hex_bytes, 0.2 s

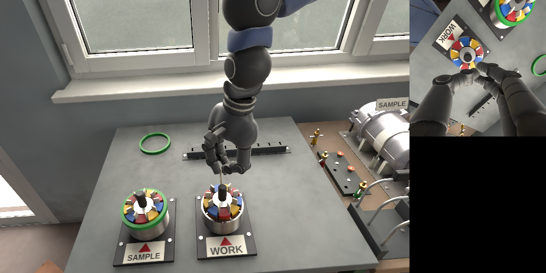R 30 426 406, -14 99 7, -69 -14 71, 0, tips 0 -7 175, 15 7 178, -15 3 175. Base. Camera 593, -2 63 77, 100 4 0

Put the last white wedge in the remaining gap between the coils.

7D481883985184E81DFFF800800800800800800800800800800800800
